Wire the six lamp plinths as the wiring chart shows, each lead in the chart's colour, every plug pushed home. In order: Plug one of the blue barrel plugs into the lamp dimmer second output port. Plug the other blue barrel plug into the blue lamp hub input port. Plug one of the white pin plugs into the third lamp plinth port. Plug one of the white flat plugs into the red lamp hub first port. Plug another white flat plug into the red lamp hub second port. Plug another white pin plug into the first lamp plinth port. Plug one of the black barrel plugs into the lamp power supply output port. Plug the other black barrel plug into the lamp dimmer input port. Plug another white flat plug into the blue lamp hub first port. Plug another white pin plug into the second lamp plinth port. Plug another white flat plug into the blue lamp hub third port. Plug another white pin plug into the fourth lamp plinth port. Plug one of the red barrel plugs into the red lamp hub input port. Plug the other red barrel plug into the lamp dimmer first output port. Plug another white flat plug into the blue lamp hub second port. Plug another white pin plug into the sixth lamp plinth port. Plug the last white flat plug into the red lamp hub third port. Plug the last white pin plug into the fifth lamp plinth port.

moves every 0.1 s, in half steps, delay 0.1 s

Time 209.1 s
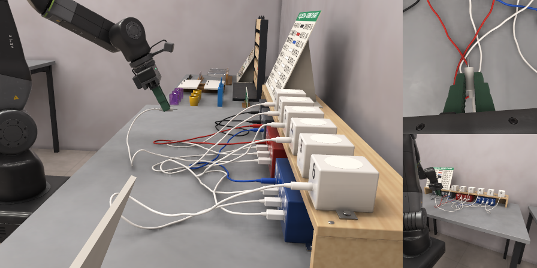C516 R475562520544590500500501400010e373463497

R532478390498514500500
R544478392
R552480395
R555484397
R557486397
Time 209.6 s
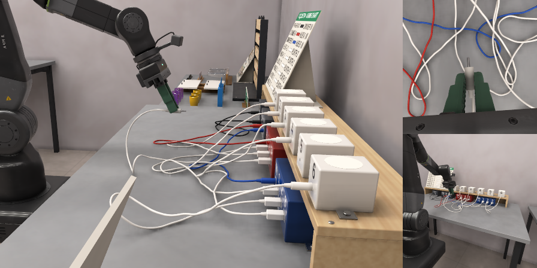C516 R486557490544590497492500400010e379463498

R557488397
R557492397
R557494397
R557496397
R555500397500502500500
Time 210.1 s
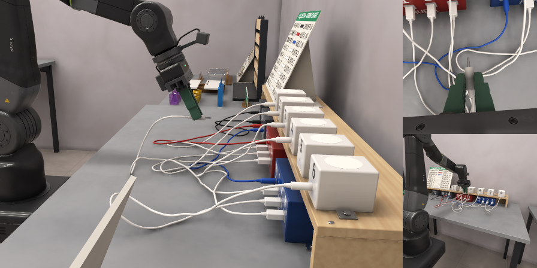C516 R501555461544590496492500400010e398466493

R555504397
R555506399
R553506401
R553506401
R553506401
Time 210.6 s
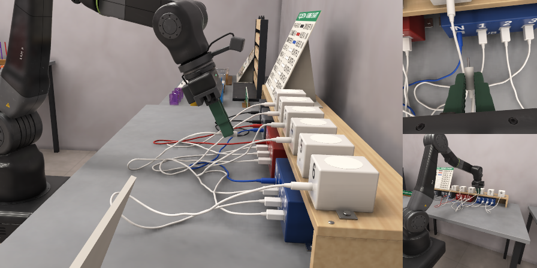C516 R516556432543590497491501400010e418474479

R553508413
R552508429
R546506456
R537504480
R520500493
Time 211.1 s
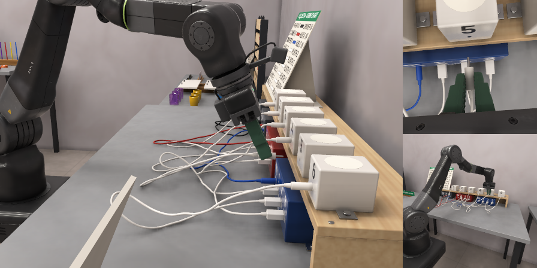C516 R531559413543590497491501400010e433485469

hold
hold
hold
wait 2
R498498504
R498498506
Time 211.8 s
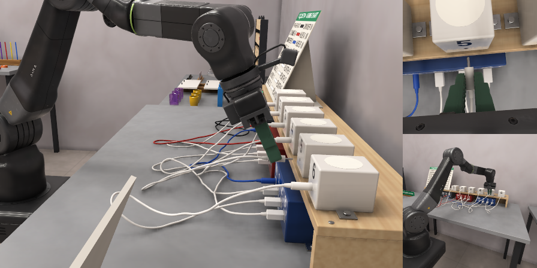C516 R532559412544590496491500400010e434485469

hold
hold
hold
R508498502
R516498501
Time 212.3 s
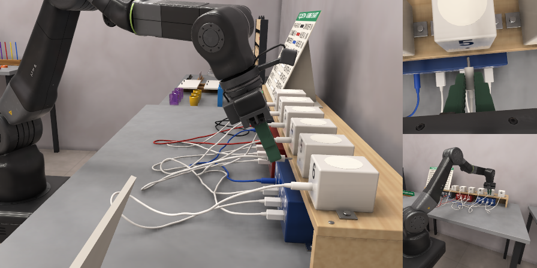C516 R533559413544590496491500400010e434485469

R518500501
R516498501
R518496501
R520498501
R522498501
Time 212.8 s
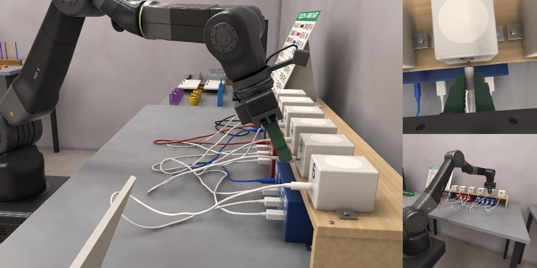C516 R538559412543590496491500400011e438489468

R522498501
R520498501
R512498503
R500498502
R494498504
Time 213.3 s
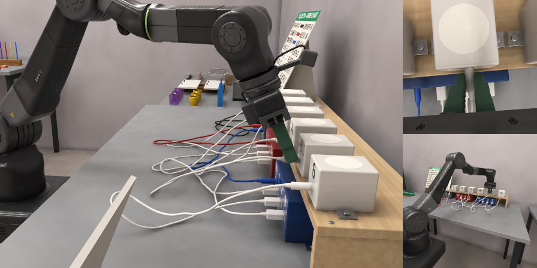C516 R539559412543590496491500400010e439490467

R492496504
hold
hold
R496496504
R500496504500498500512
hold
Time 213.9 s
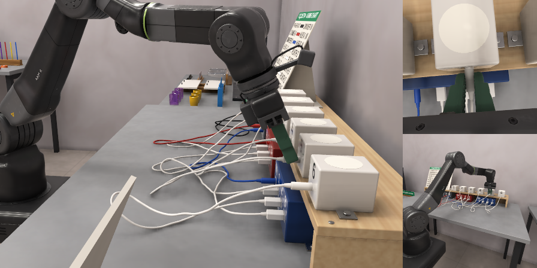C516 R539559412544590496491500400010e439489467

R498496504500500500500
hold
R498498502
hold
R498496502
R488478503
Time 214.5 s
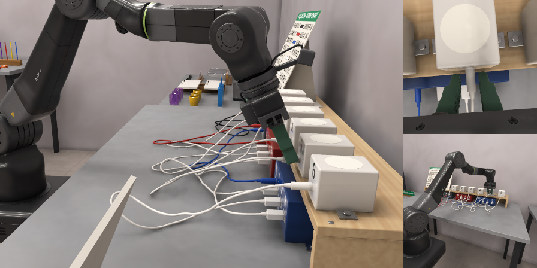C516 R539559412544590496491500400022e439489467

R472460503500500500511
R444454503
R418460504500500500529
R396474503
R384488504500500500518
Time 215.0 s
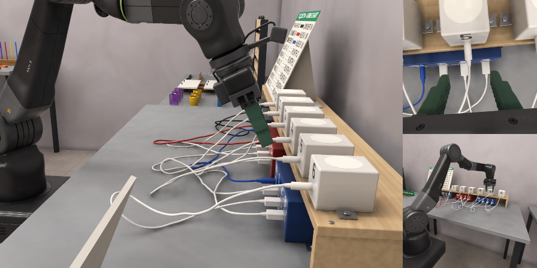C516 R522549413544590496491500400051e424478471

R380494504
R380494504500500500517
R380494504
R380494504500500500516
R384494504
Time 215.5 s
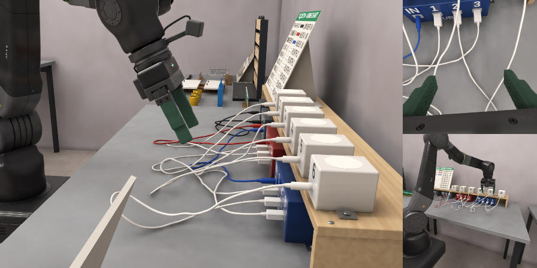C516 R488548414545589496491500400104e400467480

R394494502500500500506
R420496502
R446498501
R474498503
hold
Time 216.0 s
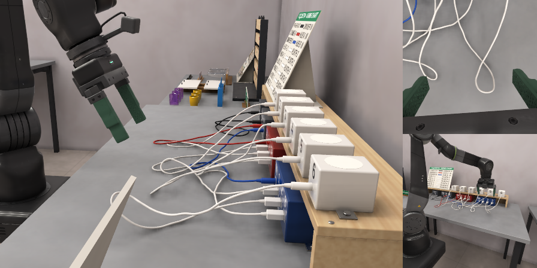C516 R469547414546589496491500400110e388464486

hold
hold
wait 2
R500500500
hold
hold
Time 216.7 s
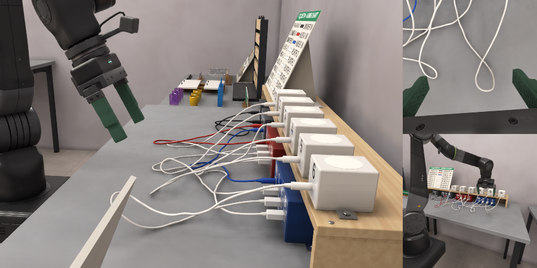C516 R469548414545589496491500400110e388464486

hold
hold
hold
hold
hold
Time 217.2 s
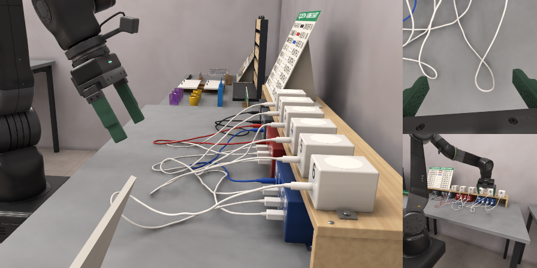C516 R469548414545589496491500400110e388464486

hold
hold
hold
hold
hold
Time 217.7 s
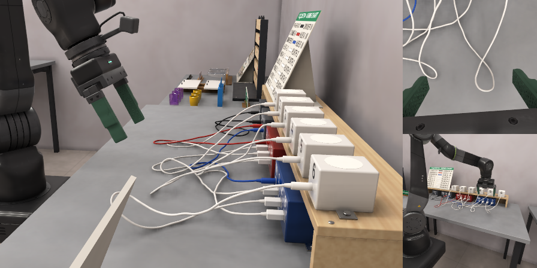C516 R469548414545589496491500400110e388464486

done
